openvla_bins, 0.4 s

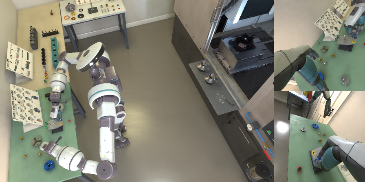R -733 262 1891, 6 53 84, -40 79 -47, 0, tips 22 44 153, 24 73 155, 9 56 78. L -702 486 1640, 4 54 84, 95 24 -20, 119, tips 21 14 152, 30 -130 154, 6 -130 154. Base. Camera 1805, -5 -53 -84

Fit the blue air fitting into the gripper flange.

127 129 127 128 128 128 1 128 128 128 128 128 128 128 128 128 128 128 128 128 128 128 255 128 128 128 128 128 128 128 128 128 128 128 128
